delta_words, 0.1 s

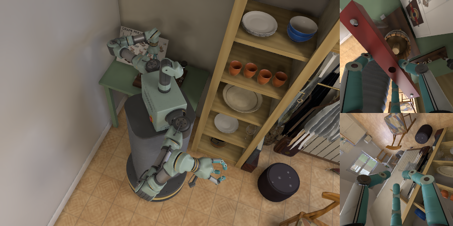R 290 1090 409, 83 56 3, -10 11 99, 30, tips 0 -23 147, 20 11 147, -20 11 147. L -42 1456 1423, -2 100 -6, 36 7 93, 69, tips 0 13 148, 47 -33 150, -47 -32 150. Base. Camera 1713, 5 84 55, 100 -6 0

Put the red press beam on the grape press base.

R right 0 tipaway 0 open 1t500500500i500501500m500501500 L down 6 tipaway 0 close 14t500475485i490518500m510519499 B500500500
